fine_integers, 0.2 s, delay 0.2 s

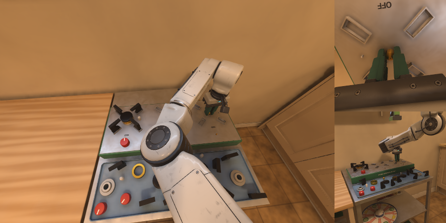R 880 55 867, -1 0 -100, -34 94 0, 17. Base. Head 10 54. Camera 514 208 1328, 58 10 -81, 17 -98 0
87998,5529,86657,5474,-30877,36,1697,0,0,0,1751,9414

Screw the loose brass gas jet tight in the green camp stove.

88004,5523,86705,4149,-31098,43,0,4,-2,-2,1747,9412
